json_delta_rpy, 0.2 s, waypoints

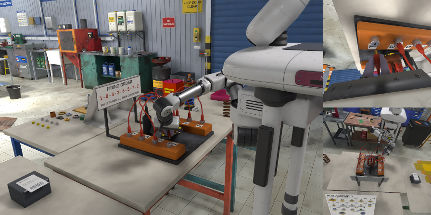R 658 -45 146, 32 -52 -79, 86 52 1, 16. Base. Camera -129 823 662, 66 -69 -31, -73 -68 -4

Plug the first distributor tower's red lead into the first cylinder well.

{"arm": {"position": {"x": -0.2, "y": -0.1, "z": 0.2}, "rotation": {"roll": 0.0, "pitch": -0.3, "yaw": -0.2}, "grip": 0.00}}
